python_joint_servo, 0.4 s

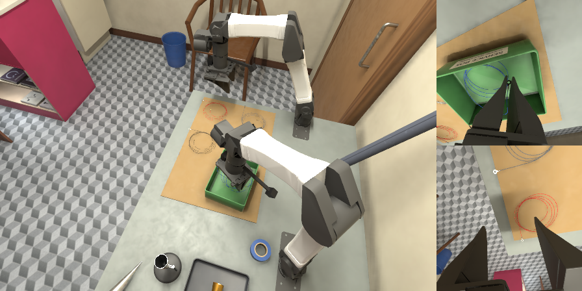R joints 1 29 69 85 91 2, 399 -296 117, -6 -1 -100, 2 100 -1, 75. L joints 39 6 108 63 89 4, 261 128 73, 3 -4 -100, 58 82 -2, 7. Camera 279 453 766, 11 -55 -82, -96 -26 5
right.servo_j([0.013, 0.500, 1.211, 1.490, 1.580, 0.035])
right.gripper.move(0.075)
left.servo_j([0.685, 0.107, 1.882, 1.104, 1.557, 0.071])
left.gripper.move(0.007)

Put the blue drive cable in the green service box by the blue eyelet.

left.servo_j([0.684, 0.166, 1.995, 0.924, 1.556, 0.173])
